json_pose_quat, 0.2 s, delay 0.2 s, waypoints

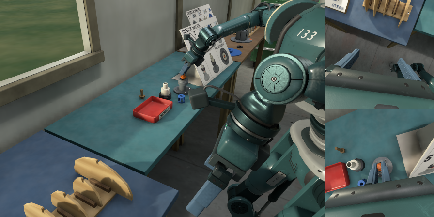R 415 -428 103, 46 -25 -85, -47 -88 0, 11. L 334 353 221, 41 2 -91, -24 -96 -13, 110. Base. Camera 363 655 538, 12 -85 -51, -99 -14 -1
{"right": {"position": [0.415, -0.428, 0.103], "rotation": [0.068, 0.934, -0.232, 0.261], "gripper": 0.011}, "left": {"position": [0.334, 0.353, 0.221], "rotation": [0.036, -0.969, 0.133, -0.206], "gripper": 0.110}, "base": [0.000, 0.000, 0.000]}

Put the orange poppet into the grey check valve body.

{"right": {"position": [0.415, -0.428, 0.088], "rotation": [0.067, 0.936, -0.225, 0.263], "gripper": 0.000}, "left": {"position": [0.333, 0.353, 0.221]}}
